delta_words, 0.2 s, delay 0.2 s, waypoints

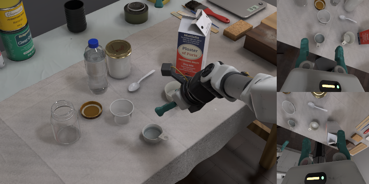R 55 548 971, 0 100 0, 8 0 100, 72. L 74 685 670, -49 77 41, 64 0 76, 72. Camera 1770, -1 70 72, 100 1 0

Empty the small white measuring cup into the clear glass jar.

R down 40 L right 1 down 42
